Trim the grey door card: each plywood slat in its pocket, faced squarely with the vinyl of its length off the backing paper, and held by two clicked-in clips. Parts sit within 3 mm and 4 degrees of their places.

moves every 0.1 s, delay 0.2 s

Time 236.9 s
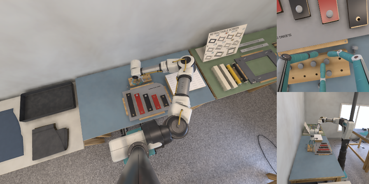C569 R498767385501600499411501546030t500479699i518511700m481511699e575656355

hold
hold
hold
R500506499
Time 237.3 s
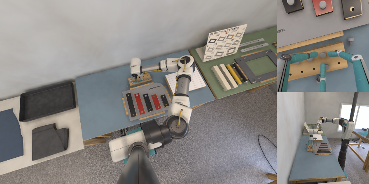C569 R497767386500600500412500548030t500479699i518511700m481511699e574656355

R501512499e497506500
R501516499e497506500
R500515500
R500511499
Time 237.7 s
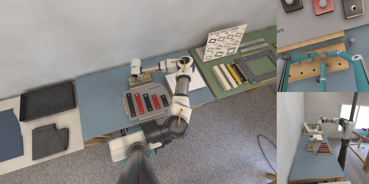C569 R498773386500600500412500548030t500479699i518511700m481511699e574659355

hold
hold
R500503499500500500500i501501500
Ri501502500
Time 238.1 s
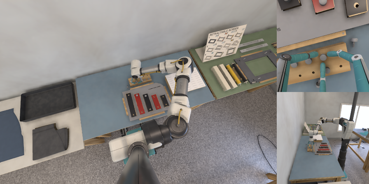C569 R497774387500600500412500548029t500479699i518510699m482510699e573659356

hold
Rt500505501i495499501m504498501
R500502498t500510501i491496501m509495501
Rt500504499i495498499m505497499
Rt500516494i481489492m520488492
Rt500525490i469482485m531482485
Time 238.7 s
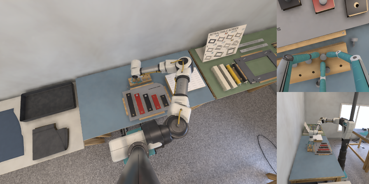C569 R497774387500600500412500548017t500485700i513508700m487507700e573659356

Rt500527490i467481484m533481484
R501498498
R500493498i467480484
R500485499t500524490
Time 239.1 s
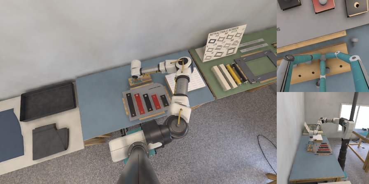C569 R497774387500600500412500548012t500488698i511507698m489506698e573660356

R499477499
R497475494
R493477487
R486483476
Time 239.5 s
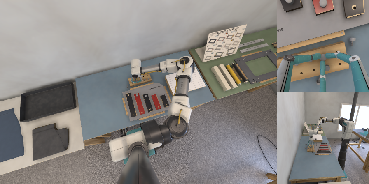C569 R497769386500600500412500548012t500488698i511507698m489506698e575657355

R478489463i467480483m533482484
R472494454e487498504
R469497448
R469499447
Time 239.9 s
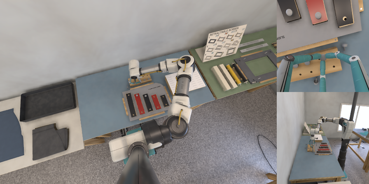C569 R490765374500600500412500548012t500488698i511507698m489506698e573656356

R469500446
R471501451
R475503458
R482503470t500524491m533483483
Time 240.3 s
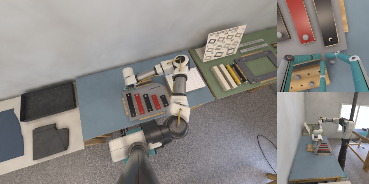C569 R481765360500600500412500548012t500488698i511507698m489506698e566658358

R490502482
hold
hold
hold
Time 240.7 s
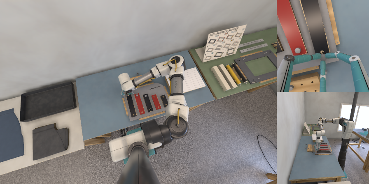C569 R477766352500600500412500548012t500488698i511507699m490506698e562660358

hold
R500507500e501501500
R501514501
R501516501
R500514500
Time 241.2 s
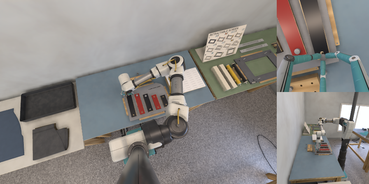C569 R477768353500600500412500548012t500488698i511507699m490506698e561660358

R499510499
R499508499
hold
hold
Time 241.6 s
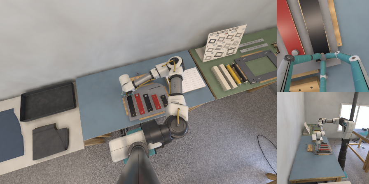C569 R477773353500600500412500548012t500488698i511507699m490506698e561662358

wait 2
Rt500512496i482489493m518491493
Rt500499500i500500501m500500501
Ri501500500m499500500
Rt500499500i501501500m499500500
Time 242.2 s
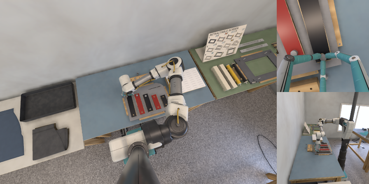C569 R477773353500600500412500548013t500488698i512507699m489507699e561663358

Rt500499500i501501499m499501499
Rt500498499i501501499m498501499
Rt500493501i504502500m494503500
Ri504502500
